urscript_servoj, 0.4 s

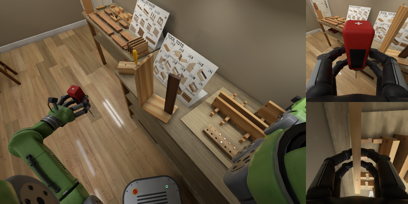R joints 64 38 31 31 41 -119 -143, 342 -735 918, 3 -5 -100, -49 87 -6, 9, tips 19 -11 146, 18 13 146, -18 13 146, -18 -12 146. L joints 39 -39 57 96 87 -91 59, 509 267 1034, 85 -40 -35, -42 -91 0, 35, tips 19 25 146, 18 -25 145, -18 -25 145, -18 25 146. Torso joints 726. Base. Camera 103 -12 1560, 55 -7 -83, -13 -99 0
servoj([1.1201, 0.6684, 0.5340, 0.5421, 0.7076, -2.0759, -2.5042]) # right
rq_move(238) # right
set_thumb([0.019, -0.011, 0.146]) # right
set_index([0.018, 0.013, 0.146]) # right
set_middle([-0.018, 0.013, 0.146]) # right
set_ring([-0.018, -0.012, 0.146]) # right
servoj([0.6742, -0.6807, 0.9937, 1.6688, 1.5191, -1.5807, 1.0318]) # left
rq_move(185) # left
set_thumb([0.019, 0.025, 0.146]) # left
set_index([0.018, -0.025, 0.145]) # left
set_middle([-0.018, -0.025, 0.145]) # left
set_ring([-0.018, 0.025, 0.146]) # left
set_torso([0.726])
set_base([0.000, 0.000, 0.0000])

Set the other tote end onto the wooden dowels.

servoj([1.1211, 0.6580, 0.5548, 0.5461, 0.7186, -2.0941, -2.4936]) # right
rq_move(255) # right
set_thumb([0.018, 0.023, 0.122]) # right
set_index([0.018, -0.034, 0.109]) # right
set_middle([-0.018, -0.034, 0.109]) # right
set_ring([-0.018, 0.034, 0.109]) # right
servoj([0.6754, -0.6816, 0.9945, 1.6698, 1.5203, -1.5822, 1.0325]) # left
rq_move(215) # left
set_thumb([0.020, -0.012, 0.128]) # left
set_index([0.015, 0.026, 0.112]) # left
set_middle([-0.021, 0.025, 0.114]) # left
set_ring([-0.021, -0.025, 0.115]) # left
set_base([0.000, 0.000, 0.0002])
